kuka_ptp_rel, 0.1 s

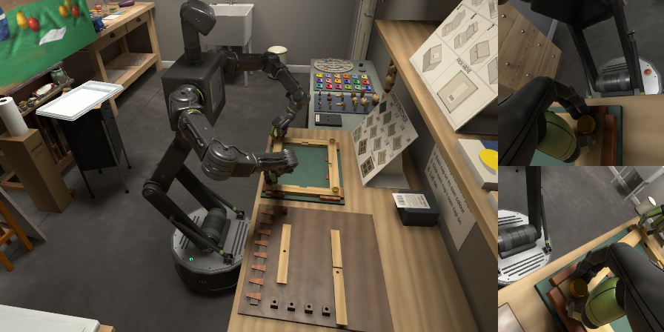R joints 81 55 -108 103 120 -59 -87, 358 -190 52, 0 0 -100, -48 88 0, 30, tips 17 26 124, 25 70 125, 6 71 126, -10 43 56, -22 42 51. L joints 73 46 -94 98 112 -80 -102, 350 176 54, 1 1 -100, 85 53 1, 29, tips 16 -26 124, 23 -70 126, 5 -69 125, -10 -42 57, -22 -41 51. Torso joints 442. Base. Camera 470 -1186 926, -16 77 -61, 98 18 -3

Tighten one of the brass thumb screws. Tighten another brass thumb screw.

R: PTP_REL {A1 0.19, A2 -4.06, A3 0.13, A4 -2.72, A5 -0.87, A6 -6.93, A7 -8.51}
R: GRIP(29.1)
L: PTP_REL {A1 -1.02, A2 3.90, A3 0.30, A4 3.53, A5 -1.51, A6 7.42, A7 10.03}
L: GRIP(30.7)
L: SET_ring({ring_x 0.0, ring_y -0.2, ring_z 1.1})
L: SET_little({little_x -0.5, little_y -0.4, little_z 1.1})
